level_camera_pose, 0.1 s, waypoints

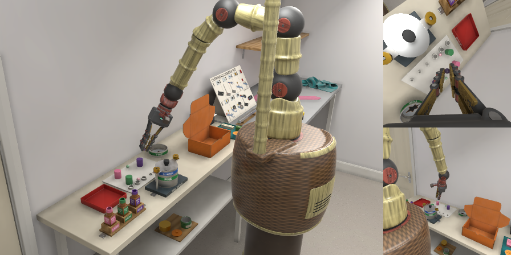R -197 753 1508, -45 88 -17, -83 -48 -29, 13. Base. Camera 913, 1 40 92, 100 -1 0
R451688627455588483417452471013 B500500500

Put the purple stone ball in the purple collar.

R450686617452585479422447467000
